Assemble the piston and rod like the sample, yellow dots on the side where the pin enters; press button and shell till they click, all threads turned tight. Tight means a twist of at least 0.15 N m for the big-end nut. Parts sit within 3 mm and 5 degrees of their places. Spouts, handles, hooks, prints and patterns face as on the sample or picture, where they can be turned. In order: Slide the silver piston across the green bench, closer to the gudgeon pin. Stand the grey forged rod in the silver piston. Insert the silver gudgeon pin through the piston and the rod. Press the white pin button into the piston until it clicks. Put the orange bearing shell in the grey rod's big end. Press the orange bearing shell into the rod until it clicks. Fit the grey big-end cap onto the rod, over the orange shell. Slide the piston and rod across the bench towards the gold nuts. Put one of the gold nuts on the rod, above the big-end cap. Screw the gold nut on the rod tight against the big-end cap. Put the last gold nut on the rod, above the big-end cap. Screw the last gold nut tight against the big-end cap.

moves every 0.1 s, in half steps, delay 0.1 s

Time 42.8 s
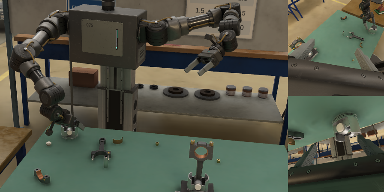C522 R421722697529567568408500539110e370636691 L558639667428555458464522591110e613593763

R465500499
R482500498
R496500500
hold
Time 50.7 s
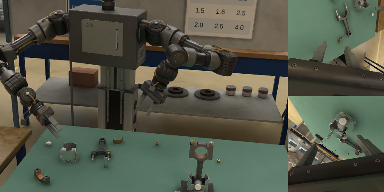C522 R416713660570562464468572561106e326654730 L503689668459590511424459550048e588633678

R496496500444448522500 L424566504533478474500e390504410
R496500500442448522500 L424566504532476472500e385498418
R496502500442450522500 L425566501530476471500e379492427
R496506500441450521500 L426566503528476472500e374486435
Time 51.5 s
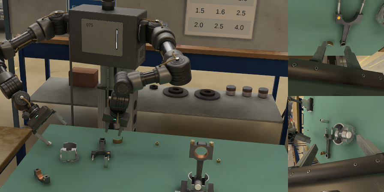C522 R414715660577556469436563457106e326649727 L471717669489590542401485507048e534633651

R496522500440452517500 L442548501516484475500e383516496
R496522500438454518500 L460534501510488481500e413510502
R496526501438456518500 L476522499506492487500e441502504
R498526501446460515500 L489510500
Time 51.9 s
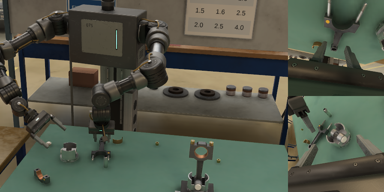C522 R413720660580553471452527417106e327650725 L462725669498587550400500497048e515635651

R497524499456466513500
R499518498467476509500
R500510500479486506500
hold
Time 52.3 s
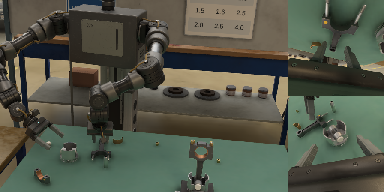C522 R413724659581552473468502405106e329650724 L461726669498587550400500497048e514635651

R498500501496498501500
hold
hold
hold
R512506498 L500512504
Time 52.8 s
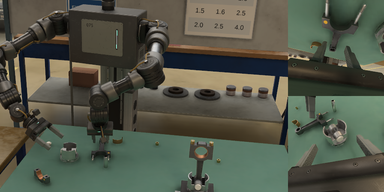C522 R413724660581552473469500405106e329650724 L461726669498587550400500497048e514635651

R527516492 L501524508
R545528484 L503542514502498499500
R557534480 L504554516
R559536481 L502552516
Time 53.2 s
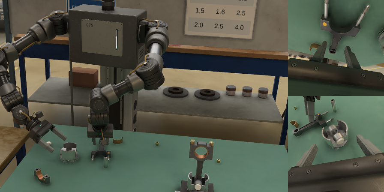C522 R419728657581552473469500405106e336655719 L462732671498586550400500496048e513641653

R550530485 L501538513
R533520491 L499522509
R518510495 L498514505
R507504497 L499506503
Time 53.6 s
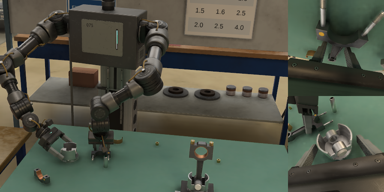C522 R428734654581552473469500405106e343659716 L462739673498586550400500496048e512644654

hold
hold
R497500499500500500460 L499506503500500500462
hold
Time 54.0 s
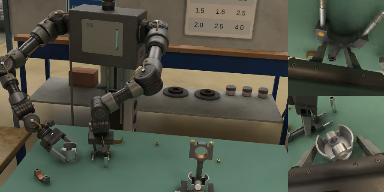C522 R429734654581552473469500405106e343660716 L462739673498586550400500496048e512644654

R500500500
hold
hold
hold
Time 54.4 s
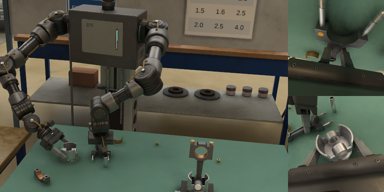C522 R429734654581552473469500405079e343660716 L462739673498587550400500496023e512644654

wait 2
L501498502
L501488502
L503464501500502504500
L503440501498506511500
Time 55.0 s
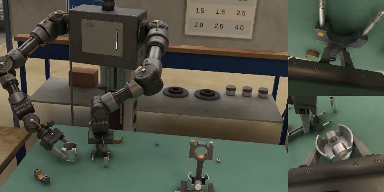C522 R429734654581552473469500405079e343660716 L462737674497587550400499496023e514643653

L504416500493512522500
L506404498490518530500
L505396496487526539500e584436491
L503396497484532547500e592440499
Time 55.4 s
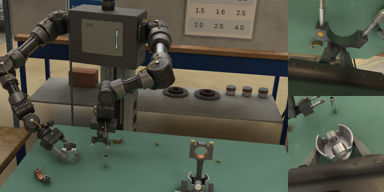C522 R429734654581552473469500405079e343660716 L463718673485588545403479510023e529632650

L499400496479534551500e589446504
L493408492475534551500
L485420489470534550500
L477432485466534550500
